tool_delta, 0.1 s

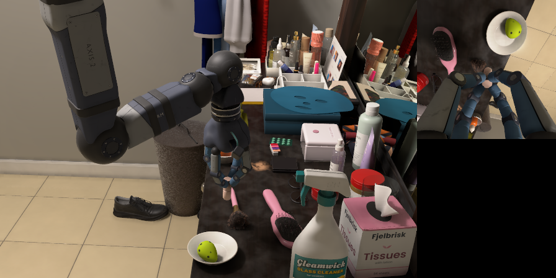R 42 567 936, 4 100 3, -83 2 55, 13, tips 0 -13 146, 14 0 146, 0 16 146, -14 0 146. Base. Camera 720, 0 45 89, 100 0 0

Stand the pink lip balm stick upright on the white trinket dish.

R500501500500500500487t500507496i488500494m500488494r512501494 B471487501
